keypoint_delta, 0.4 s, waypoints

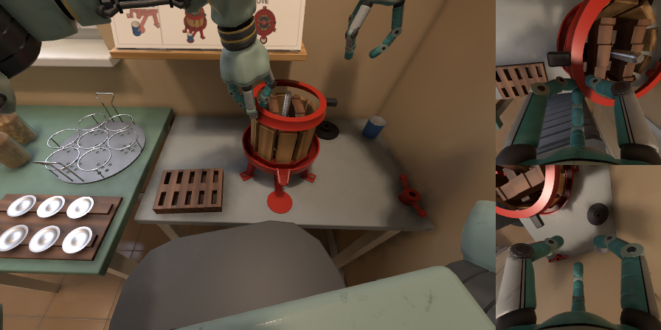R 259 195 504, -1 100 0, 77 0 64, 53, tips 0 -34 146, 30 17 146, -30 17 147. L 15 274 384, 19 97 12, 85 -23 48, 12, tips 0 19 147, 9 -7 144, -9 -7 143. Base. Head -11 51. Camera 523, 0 78 62, 100 0 0

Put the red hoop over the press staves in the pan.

R499499499501501501501501501t500500500i500500500m500500500 L499516499492503496512497508t500482491i501509499m498509498 B500500501
